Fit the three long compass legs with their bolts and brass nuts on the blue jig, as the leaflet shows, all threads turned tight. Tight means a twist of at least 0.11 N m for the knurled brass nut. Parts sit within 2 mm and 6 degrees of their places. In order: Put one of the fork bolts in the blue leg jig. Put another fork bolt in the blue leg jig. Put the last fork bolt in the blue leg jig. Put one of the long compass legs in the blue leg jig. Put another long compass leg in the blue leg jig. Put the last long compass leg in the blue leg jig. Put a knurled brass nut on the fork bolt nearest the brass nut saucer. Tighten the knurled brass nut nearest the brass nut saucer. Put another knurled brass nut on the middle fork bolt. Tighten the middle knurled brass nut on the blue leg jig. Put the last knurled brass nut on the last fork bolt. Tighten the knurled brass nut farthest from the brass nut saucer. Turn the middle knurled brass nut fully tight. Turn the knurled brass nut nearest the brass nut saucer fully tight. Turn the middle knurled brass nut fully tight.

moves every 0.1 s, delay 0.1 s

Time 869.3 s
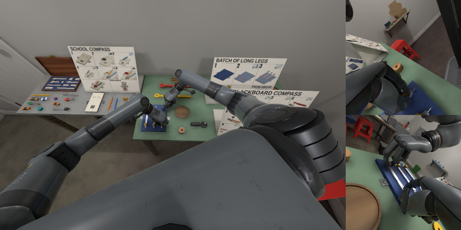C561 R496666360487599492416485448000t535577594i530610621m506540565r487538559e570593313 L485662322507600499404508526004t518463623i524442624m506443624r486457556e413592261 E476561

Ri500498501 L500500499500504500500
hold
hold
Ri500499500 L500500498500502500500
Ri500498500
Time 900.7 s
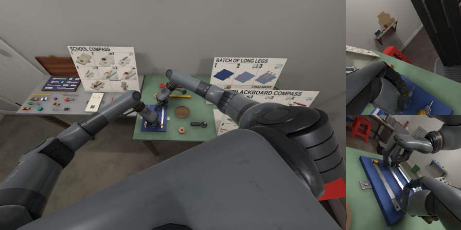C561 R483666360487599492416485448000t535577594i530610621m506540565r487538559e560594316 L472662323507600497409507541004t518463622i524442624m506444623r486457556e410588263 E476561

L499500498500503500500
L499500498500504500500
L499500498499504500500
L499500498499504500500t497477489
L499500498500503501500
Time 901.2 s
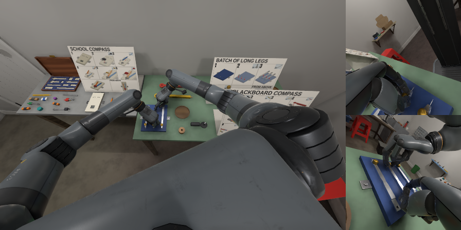C561 R483666360487599492416485448000t535577594i530610621m506540565r487538559e560594315 L472662323507600496411508545004t518464622i525442624m506444623r486457556e411588264 E476561

hold
L499500497500502500500
hold
hold
L499500497500502501500
L499500498500503501500
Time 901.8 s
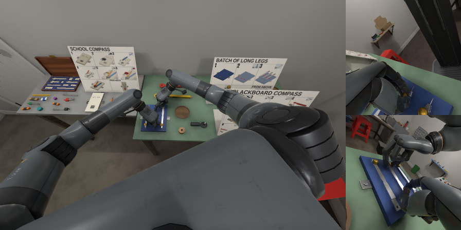C561 R483666360487599492416485448000t535577594i530610621m506540565r487538559e560594315 L472662323507600497412508547004t517464622i525442624m506444623r486457556e412588264 E476561

L499500498500504501500
L499500497500504500500
L499500497500503500500
L498500497500503500500
hold
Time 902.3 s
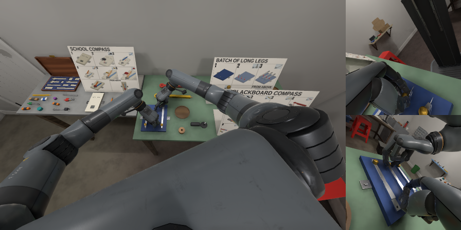C561 R483666360487599492416485448000t535577594i530610621m506540565r487538559e560594315 L472662323507600496414508550004t517464622i525441624m506445623r486457556e412587265 E476561

Lt497477490i499515494m500511494
hold
hold
Lt498488496i499508497m500505497
Lt501500500i500501500m500501500
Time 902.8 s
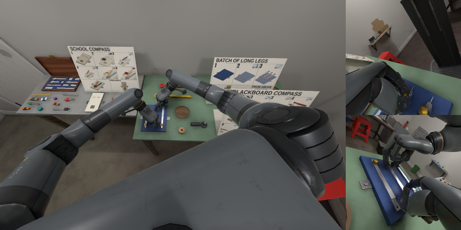C561 R483666360487599492416485448000t535577594i530610621m506540565r487538559e560594315 L472662323507600497414508551004t517464622i525441624m506445623r486457556e412587265 E476561

Lt500501500i500499500m500499500
Lt500501500i500498500m500498500
Lt499501500i500497500m500498500
Lt499502500i500497500m500497500
Lt499505500i500495500m500493500r500501504
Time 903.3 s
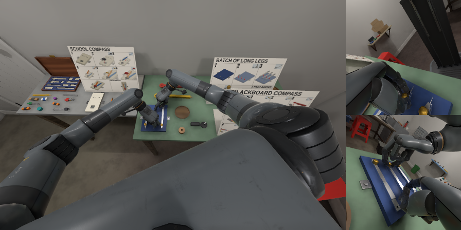C561 R483666360487599492416485448000t535577594i530610621m506540565r487538559e560594316 L472662323507600496415508552010t518467623i525439625m506441624r486457556e412587265 E476561

L499500500t499505500m500493499r500503506
Lt500503501m500494500r500503507
Ri500498501 Lm500498500r500501506
Lm500501501r500500504
hold
